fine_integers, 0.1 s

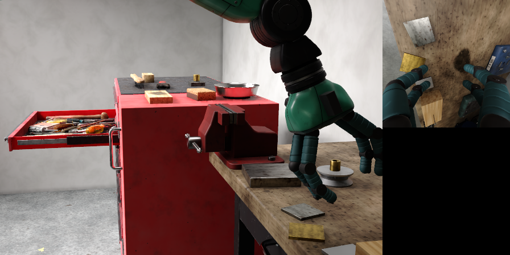R 490 -621 80, 16 -39 -91, 72 -58 38, 69, tips 18 -43 147, 18 42 146, -18 42 146, -18 -42 146. Camera -155 -789 281, 81 56 -19, 57 -82 0
48973,-62067,7952,24678,11158,-232,6934,1843,-4292,14680,1842,4242,14639,-1842,4243,14638,-1842,-4238,14637

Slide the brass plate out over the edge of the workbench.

48021,-64397,6744,26168,7596,407,6924,1842,-4290,14685,1842,4277,14640,-1842,4277,14640,-1842,-4271,14638
